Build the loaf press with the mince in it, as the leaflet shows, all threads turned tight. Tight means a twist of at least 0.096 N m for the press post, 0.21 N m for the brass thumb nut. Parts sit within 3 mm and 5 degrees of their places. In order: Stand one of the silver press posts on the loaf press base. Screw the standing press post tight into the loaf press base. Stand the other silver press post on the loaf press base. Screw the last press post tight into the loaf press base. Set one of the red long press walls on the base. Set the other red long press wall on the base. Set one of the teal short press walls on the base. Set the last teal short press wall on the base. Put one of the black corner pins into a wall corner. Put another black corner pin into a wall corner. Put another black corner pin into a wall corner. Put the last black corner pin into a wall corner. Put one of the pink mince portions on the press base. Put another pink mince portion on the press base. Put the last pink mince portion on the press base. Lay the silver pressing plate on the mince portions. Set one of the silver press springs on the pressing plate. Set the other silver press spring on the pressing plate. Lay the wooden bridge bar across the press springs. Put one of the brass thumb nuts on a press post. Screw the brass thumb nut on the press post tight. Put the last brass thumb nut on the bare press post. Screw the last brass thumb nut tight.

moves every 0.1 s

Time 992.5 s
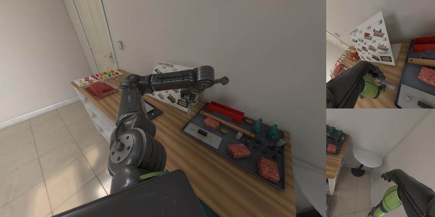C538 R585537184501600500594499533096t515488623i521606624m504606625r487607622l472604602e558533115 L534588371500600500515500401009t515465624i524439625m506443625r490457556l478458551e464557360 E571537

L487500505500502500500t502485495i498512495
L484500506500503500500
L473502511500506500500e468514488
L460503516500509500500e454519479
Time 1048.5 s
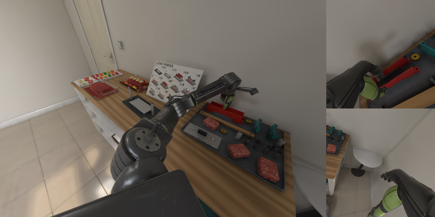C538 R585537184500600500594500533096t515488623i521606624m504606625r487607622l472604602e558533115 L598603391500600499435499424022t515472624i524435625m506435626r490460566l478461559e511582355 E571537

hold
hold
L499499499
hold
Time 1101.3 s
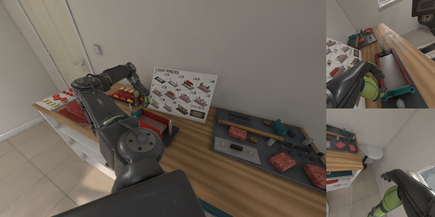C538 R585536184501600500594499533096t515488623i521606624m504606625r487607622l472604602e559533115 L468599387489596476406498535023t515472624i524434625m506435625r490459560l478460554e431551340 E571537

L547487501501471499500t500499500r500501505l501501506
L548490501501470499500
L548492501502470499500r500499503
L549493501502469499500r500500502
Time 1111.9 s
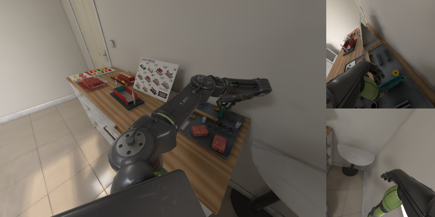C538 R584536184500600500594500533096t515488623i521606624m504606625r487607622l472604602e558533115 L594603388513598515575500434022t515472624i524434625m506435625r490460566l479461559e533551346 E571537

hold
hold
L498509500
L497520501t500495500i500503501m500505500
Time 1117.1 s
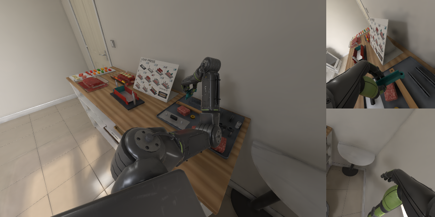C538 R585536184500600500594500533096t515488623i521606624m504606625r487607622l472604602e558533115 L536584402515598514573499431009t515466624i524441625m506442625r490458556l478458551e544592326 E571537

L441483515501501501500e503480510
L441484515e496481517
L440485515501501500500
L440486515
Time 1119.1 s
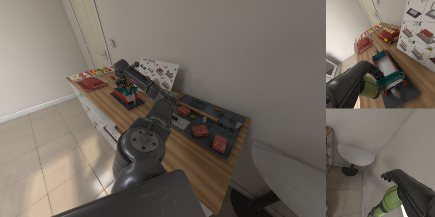C538 R585536184501600500594499533096t515488623i521606624m504606625r487607622l472604602e559533114 L435594426515598514568499427009t515466624i524441625m506442625r490458556l478458551e500573360 E571537

L501499499
hold
L501499499501500499500
L500499499504501498500
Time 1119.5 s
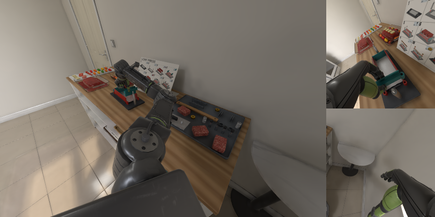C538 R585536184501600500594499533096t515488623i521606624m504606625r487607622l472604602e559533114 L436595427516598515568500427009t515466624i524441625m506442625r490458556l478458551e500574360 E571537

L499499499507501497500t503482494i498510497r500499500
L499500498509502496500
L499500498509502495500
L499501498509501495500
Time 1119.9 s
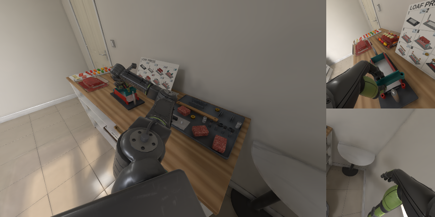C538 R585536184501600500594499533096t515488623i521606624m504606625r487607622l472604602e559533114 L435595427522594527567505426009t515466624i524441626m506442625r490457556l478458551e501573360 E571537

L499501498508501496500
L500502499
L500504499
L501506499501500501500
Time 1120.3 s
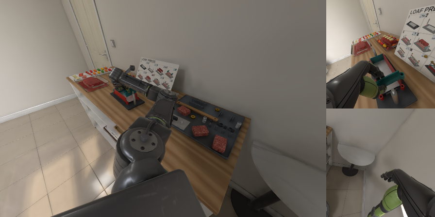C538 R585536184501600500594499533096t515488623i521606624m504606625r487607622l472604602e559533115 L435597427525592532566507426009t515466624i524441626m506442625r490457556l478458551e502573360 E571537

L501506498502500501500
L500503496502500501500
L499500496501500503500
L502500498498500507500
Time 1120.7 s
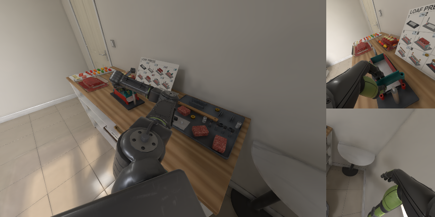C538 R585536184501600500594499533096t515488623i521606624m504606625r487607622l472604602e559533114 L435599426521592533566511426009t515466624i524441626m506442625r490457556l478458551e504575359 E571537

L505503501496499510500
L506508502498499508500
L505513501500500504500
L502514499
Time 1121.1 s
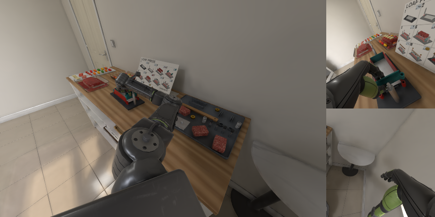C538 R585536184501600500594499533096t515488623i521606624m504606625r487607622l472604602e559533114 L436604427512594531565516426009t515466624i524441626m506442625r490457556l478458551e507579357 E571537

L500514499500500499500
L498510501497500496500
L497507502494500494500
L498506501495500495500
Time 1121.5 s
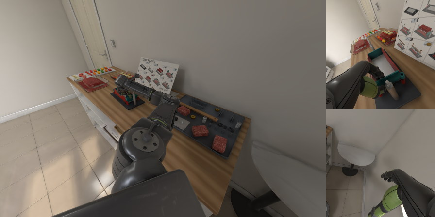C538 R585536184501600500594499533096t515488623i521606624m504606625r487607622l472604602e559533115 L435609427518595525566507425009t515466624i524441626m506442625r490457556l478458551e505578358 E571537

L499505500497500497500
L500502500497500497500
L500500500496500497500
L500501499497500498500
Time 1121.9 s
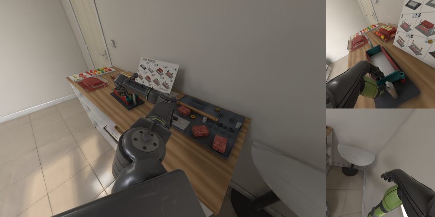C538 R585536184501600500594499533096t515488623i521606624m504606625r487607622l472604602e559533114 L435610428522595521566501425009t516466625i524441626m506442625r490457556l478458551e502577359 E571537

L500504499
L500505500
L500504500
L501502499
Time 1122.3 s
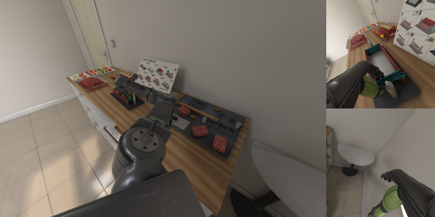C538 R585536184501600500594499533096t515488623i521606624m504606625r487607622l472604602e559533115 L435612428522595520566500425009t516466625i524442626m506442625r490457556l478458551e501577359 E571537

hold
hold
Lt502483494m500508497
L501500500t501492498i499505499m500504499
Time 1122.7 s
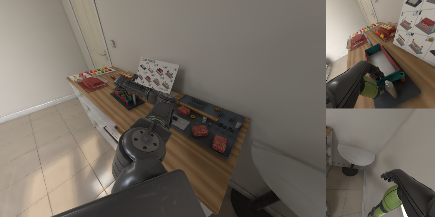C538 R585536184501600500594499533096t515488623i521606624m504606625r487607622l472604602e559533115 L435612428522595520566500425009t516466625i524442626m506442625r490457556l478458551e501577359 E571537

L501497499t500501500i500499500m500499500
L501487499t500502500i500498500m500498500
L501475499t500504500i500496500m500496500
L501462499i500496500
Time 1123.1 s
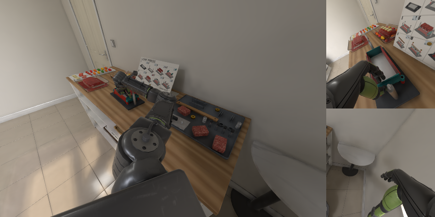C538 R585536184501600500594499533096t515488623i521606624m504606625r487607622l472604602e559533114 L435606428523595520566500425016t516470625i524438626m506439625r490457556l478458551e501576359 E571537

L501455498t500502500m500497500r500501502l500501501
L500460498t500500499r500500504l501502505
L500469499r500501504l500501504
L501482500t499499500r500503504l500500504
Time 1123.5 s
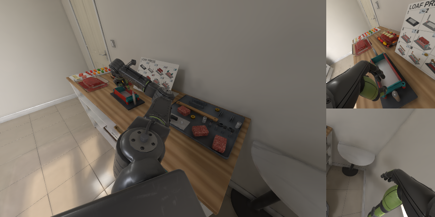C538 R585536184501600500594499533096t515488623i521606624m504606625r487607622l472604602e559533115 L435590428522595520566500425019t516470624i524436626m506437625r490458560l478460555e498571361 E571537

Lr500503504l500501504
Li499501499r500501505l501501504
L500499499l501501503
hold
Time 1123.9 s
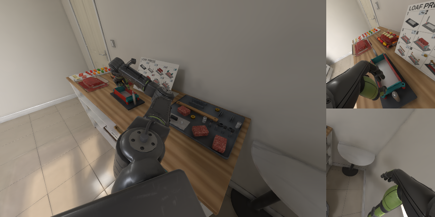C538 R585536184501600500594499533096t515488623i521606624m504606625r487607622l472604602e559533115 L435590428523595520566500425018t515470625i523437625m506437625r490460565l479461559e498571361 E571537

hold
L501498499
hold
L501498498
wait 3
Lt500501500i500497501
Lt500510502i500487503m499507494
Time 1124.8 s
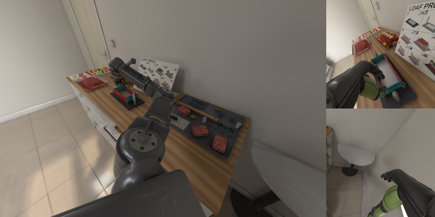C538 R585536184501600500594499533096t515488623i521606624m504606625r487607622l472604602e559533115 L435590427523595520566500425019t515470625i523435626m506437625r490460566l479461559e498571361 E571537

Lt500525502i498473502m499519476
Lt500534500i494467499m500518461
Lt501532496i495471496m501511462
Lt500520496i494483496m501501475
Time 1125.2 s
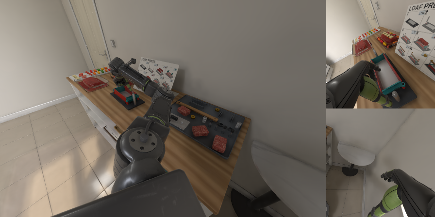C538 R585536184501600500594499533096t515488623i521606624m504606625r487607622l472604602e559533115 L435590427523595520566500425064t515507625i518398625m506457583r490460566l479461559e498571361 E571537

Lm500500488
Lm500500495
hold
L501492499m500500499
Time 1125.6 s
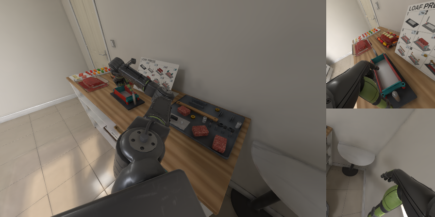C538 R585536184501600500594499533096t515488623i521606624m504606625r487607622l472604602e559533115 L435590427523595520566500425071t515512623i515394624m506457575r490460566l479461559e498571361 E571537

L501481499
L501472499
L501470499
L500477499
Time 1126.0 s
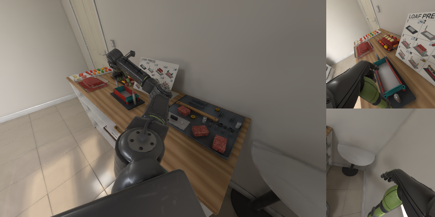C538 R585536184501600500594499533096t515488623i521606624m504606625r487607622l472604602e559533115 L435579427522595520566500425072t515512623i515394624m506457574r490460566l479461559e495568362 E571537

L500488499
hold
hold
Lt500484502i499512502
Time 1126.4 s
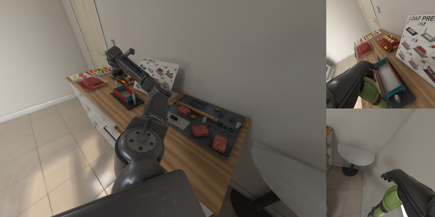C538 R585536184501600500594499533096t515488623i521606624m504606625r487607622l472604602e559533114 L435577427523595520566500425072t515512623i515394624m506457574r490460566l479461559e494567362 E571537

hold
Lt500486501i500513501
Lt500491500i500511500
Lt500491500i500510500
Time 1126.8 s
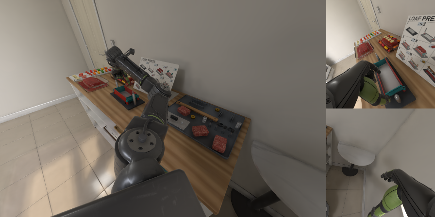C538 R585536184501600500594499533096t515488623i521606624m504606625r487607622l472604602e559533115 L435577427523595520566500425043t515493625i515413626m506457574r490460566l479461559e494567362 E571537

Lt500490500i500510500
Lt500491500i500511500
Lt500492500i500511500
Lt500492500i500512500
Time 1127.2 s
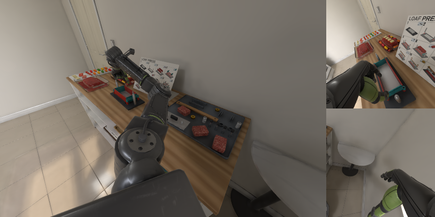C538 R585536184501600500594499533096t515488623i521606624m504606625r487607622l472604602e559533115 L435577427523595520566500425026t515482625i515426626m506457574r490460566l479461559e494567362 E571537

Lt500491499i500506499
Lt500496499i500505499
Lt500496500i500503500
Lt500499500i500503500
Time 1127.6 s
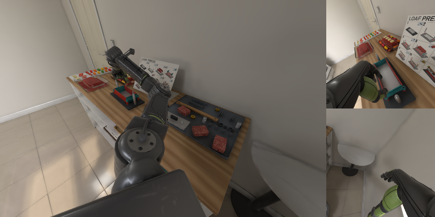C538 R585536184501600500594499533096t515488623i521606624m504606625r487607622l472604602e559533115 L435577427523595520566500425016t515476625i515432625m506457574r490460566l479461559e494567362 E571537

Lt501493498i501508498m500500498r500500498l500500499
Lt500497499i500503499m500499500r500500501l501500500
Lt500500501i500499500r500500501
Lt499502501i499496501m500500501l500500501
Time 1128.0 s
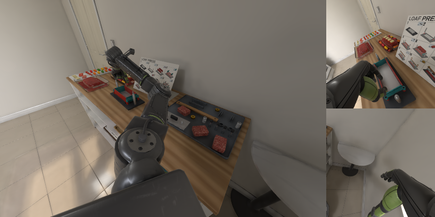C538 R585536184501600500594499533096t515488623i521606624m504606625r487607622l472604602e559533115 L435577427523595520566500425013t515473624i516434625m506456574r490460566l479461559e494567362 E571537

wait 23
L501498499
L502496500501500501500
L504493501502501503500
L507489503502502504500
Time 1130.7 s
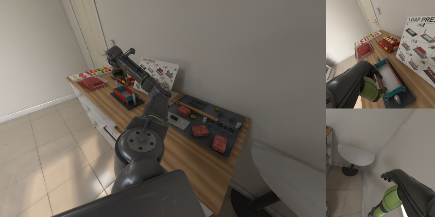C538 R585536184501600500594499533096t515488623i521606624m504606625r487607622l472604602e559533115 L436576428521595521565502424014t515473624i515433625m506457574r490460566l478461560e495567362 E571537

L510485505503503505500e502505499
L514481508504504507500e501508499
L518478509505506509500e502508499
L524476510505508510500e503510498
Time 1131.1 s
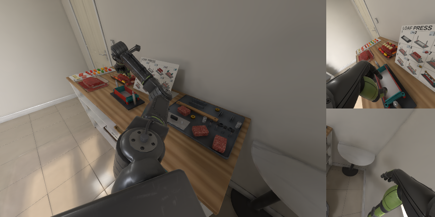C538 R585536184501600500594499533096t515488623i521606624m504606625r487607622l472604602e559533115 L441569431513596525560513421014t515473624i515433625m506457574r490460566l478461560e496569361 E571537

L530474511506509512500e504511498
L537474512506510513500e504513497
L545475512506513514500e504513497
L554479512506515515500e504516496
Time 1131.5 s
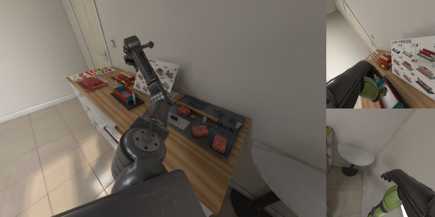C538 R585536184501600500594499533096t515488623i521606624m504606625r487607622l472604602e559533115 L453559436500595531546528416014t515473624i515433625m506457574r490460566l478461560e497574360 E571537

L564484511506517516500e504519495
L572491508505520517500e503519495
L579500504503522517500e502520494
L583508498501522518500e500520494
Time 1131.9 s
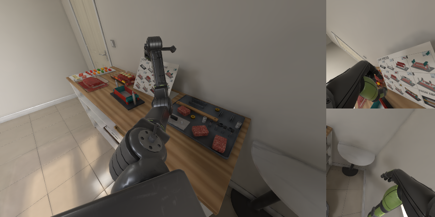C538 R585536184501600500594499533096t515488623i521606624m504606625r487607622l472604602e559533115 L485554442485590541508542410014t515473624i515433625m506457574r490460566l478461560e498583358 E571537

L583513492501522517500e498518494
L580516486500522516500e497515495
L573516480500520515500e496511496
L567517475500518515500e496507498
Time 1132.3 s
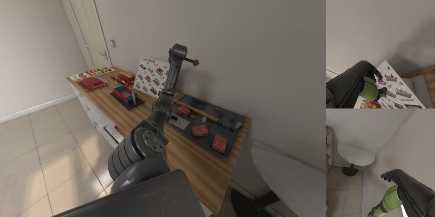C538 R585536184501600500594499533096t515488623i521606624m504606625r487607622l472604602e558533115 L515560438477585547473540413014t515473624i515433625m506457574r490460566l478461560e497589356 E571537

L564516471500518513500e496504499
L561513469500517510500e500500500
L558504467501515505500e502494502
L556493464501513499500e505487504
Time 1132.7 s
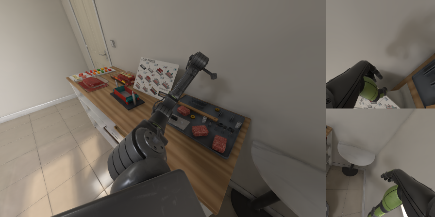C538 R585536184501600500594499533096t515488623i521606624m504606625r487607622l472604602e558533115 L546567424475580554443533425014t515473624i515433625m506457574r490460566l478461560e497589356 E571537

L553483463501512494500e508483505
L549478462501511492500e509478506
L544480461500510493500e507477506
L539483460500509493500e506477505
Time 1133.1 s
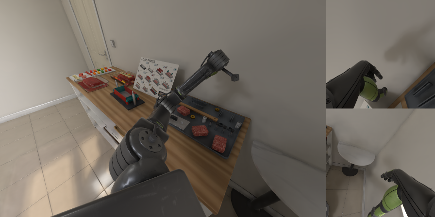C538 R585536184500600500594499533096t515488623i521606624m504606625r487607622l472604602e558533115 L568560408490581558434538435014t515473624i515433625m506457574r490460566l478461560e500581358 E571537

L533488461499508494500e506478504
L528492462498507496500e504477504
L523497464497506497500e501477504
L518501467497505498500e498477504
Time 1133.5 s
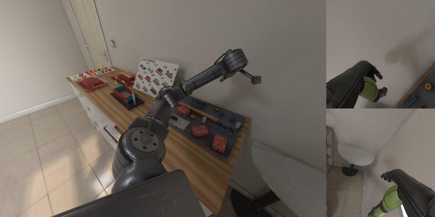C538 R585536184500600500594499533096t515488623i521606624m504606625r487607622l472604602e558533115 L580558394499582557430541441014t515473624i515433625m506457574r490460566l478461560e502571360 E571537

L513506469496504499500e498479503
L509510472495502500500e499480502
L504513475494500501500e497481502
L500516479494499502500e496481502
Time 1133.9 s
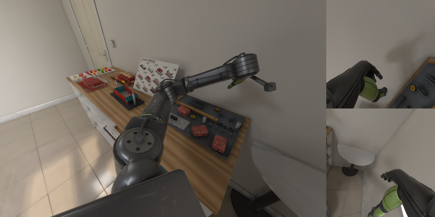C538 R585537184500600500594499533096t515488623i521606624m504606625r487607622l472604602e558533115 L586563380501586551428537441014t515473624i515433625m506457574r490460566l478461560e501563361 E571537

Re500500500 L496518482494498502500e494481502
L492520485494497503500e492483501
L489521488494496503500e494484500
L487521490493494503500e493483500
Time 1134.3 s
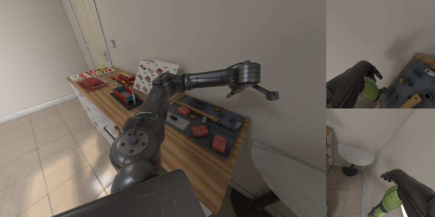C538 R585537184500600500594499533096t515488623i521606624m504606625r487607622l472604602e558533115 L584572373496590544430529435014t515473624i515433625m506457574r490460566l478461560e499555362 E571537

L485521492493493503500e492484500
L486520493493493501500e492488500
L490518494492492499500e496488499
L492516494491492498500e495487499
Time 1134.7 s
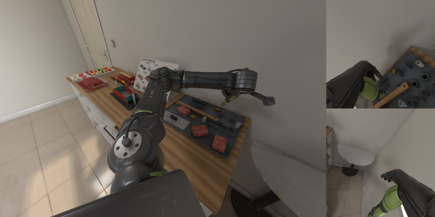C538 R585536184501600500594499533096t515488623i521606624m504606625r487607622l472604602e558533115 L578581369490594533437520425014t515473624i515433625m506457574r490460566l478461560e495549362 E571537

L494513495492491497500e495486499
L494512496492491496500e497487498
L495511497492490495500e497488498
L494510498492490495500e496489498
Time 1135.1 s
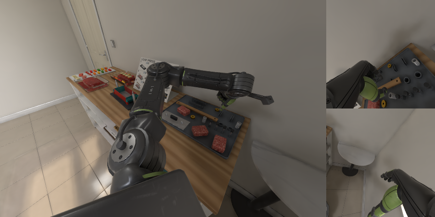C538 R585536184500600500594499533096t515488623i521606624m504606625r487607622l472604602e558533115 L576587367492598520449513415014t515473624i515433625m506457574r490460566l478461560e494544361 E571537

L493509499493490496500e496490498
L492508499494491497500e496490498
L492507500494491497500e496491498
L493506500495491497500e495493499
